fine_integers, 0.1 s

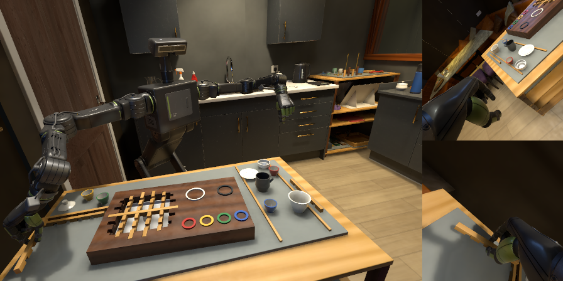R 307 -727 77, -2 -3 -100, -46 -89 3, 0, tips 15 36 124, 16 58 126, 7 44 67, -9 40 59, -21 40 54. L 517 340 180, 5 0 -100, -72 69 -3, 14, tips 15 -27 125, 16 -67 126, 6 -44 74, -10 -41 66, -22 -39 59. Base. Camera 1007 -655 536, -67 64 -39, 71 70 -7
30667,-72730,7737,30223,-7384,-132,27,1454,3589,12429,1568,5842,12582,678,4389,6715,-946,4019,5925,-2123,3950,5365,51675,34006,17978,-12170,28451,-236,1359,1497,-2661,12469,1551,-6663,12585,648,-4378,7420,-995,-4053,6633,-2168,-3910,5908,0,0,0

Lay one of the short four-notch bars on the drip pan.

33658,-68853,9407,30551,-3876,-108,0,1504,4312,12223,1688,5054,12348,674,4383,6549,-950,4099,5849,-2112,4025,5258,51681,34007,17973,-12174,28459,-253,1362,1484,-2661,12469,1544,-6644,12584,645,-4385,7438,-995,-4052,6640,-2128,-3842,5838,9,1,-1
